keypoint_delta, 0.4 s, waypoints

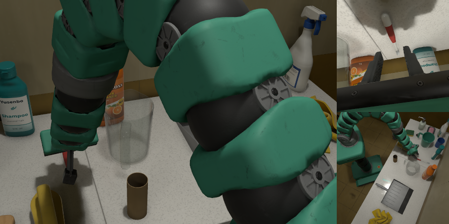R -204 610 694, -25 75 61, -92 0 -39, 40. Camera 676, 3 58 81, 100 -5 0

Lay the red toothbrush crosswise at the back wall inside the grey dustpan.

R488549528
